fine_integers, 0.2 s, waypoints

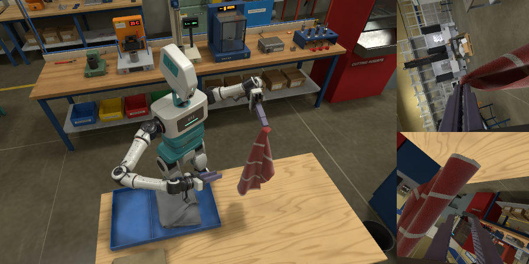R 504 -126 329, 16 93 -34, -92 2 -40, 33. L 614 56 642, 83 -53 -18, -10 17 -98, 4. Base. Camera 1032 -651 1386, -56 44 -70, 65 76 -4
50449,-12578,32863,-15643,12015,6411,3281,61355,5571,64237,-8864,18004,-14242,396,0,0,0

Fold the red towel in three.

51122,-12298,34384,-14403,12586,7244,3281,60972,5397,64237,-8658,18182,-14405,541,1,1,0
